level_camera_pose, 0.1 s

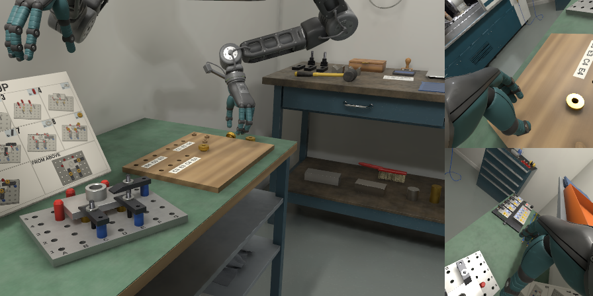R -317 101 850, 0 100 0, -38 0 -93, 96, tips 15 -12 123, 21 106 124, 4 106 125, -13 107 122. L 45 391 1358, -14 99 4, -53 -11 84, 45, tips 15 -17 124, 24 -77 125, 6 -77 125, -10 -40 66. Base. Camera 471, 0 32 95, 100 -1 0
R421525462500600500462500407096t500500500i500500500m500500500r500500500 L511598590486599504447489584045t500500500i500500500m500500500r500500500 B500500500

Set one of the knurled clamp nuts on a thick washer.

L517599602493600502437494577045t500501500r500500499
